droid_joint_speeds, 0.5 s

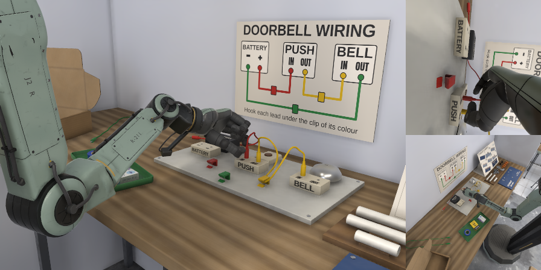R joints -14 0 110 -43 -52 -20, 651 -14 65, 44 -73 -53, 89 42 16, 11, tips 23 35 129, 23 78 131, 8 52 90, -13 48 80. Torso joints 641. Camera -110 -547 377, 71 65 -29, 67 -74 0

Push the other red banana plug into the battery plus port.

[-0.24, 0.24, 0.03, 0.09, -0.49, 0.20, 0.90, 0.000, 0.000, 0.000, 0.000, 0.000, 0.000, 0.000, 0.000, -0.003, 0.000, 0.000, 0.000, 0.000]
